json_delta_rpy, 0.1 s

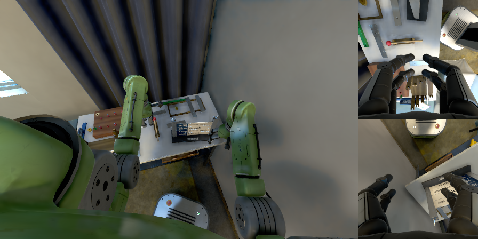R 444 -93 232, 0 0 -100, 0 100 0, 104, tips 18 -60 147, 18 60 146, -18 60 146, -18 -60 146. L 439 302 247, 1 -1 -100, -90 -43 0, 15, tips 19 16 146, 18 -16 147, -18 -16 147, -18 16 146. Base. Camera 99 22 891, 52 17 -84, 31 -95 0

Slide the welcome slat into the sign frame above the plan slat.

{"right": {"grip": 0.83}, "left": {"position": {"x": -10.1, "y": 21.0, "z": -2.6}, "rotation": {"roll": 0.2, "pitch": 0.1, "yaw": 0.4}}}
